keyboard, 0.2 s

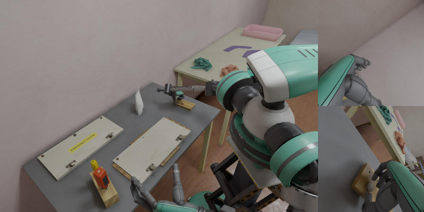R 132 952 1261, 25 96 -8, 51 -6 86, 19, tips 17 23 107, 17 71 108, 6 43 74, -10 40 66, -21 39 60. L -22 462 297, -35 -8 93, 94 -1 35, 96, tips 15 12 123, 21 -106 124, 4 -106 125, -13 -107 122, -28 -104 102. Base. Camera 970, -2 61 79, 100 3 0

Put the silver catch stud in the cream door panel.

R> f1 x7 thumb 0 5 0 index 0 -5 0
